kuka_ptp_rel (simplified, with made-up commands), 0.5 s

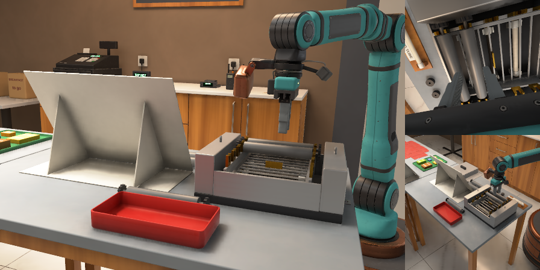R joints -2 5 93 0 82 62, 707 17 133, 0 -1 -100, 87 49 -1, 37. Camera 1440 533 296, -65 -73 -21, -75 67 3

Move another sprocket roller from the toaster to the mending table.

PTP_REL {A1 -0.40, A2 -0.01, A3 0.58, A4 0.00, A5 -0.58, A6 0.40}
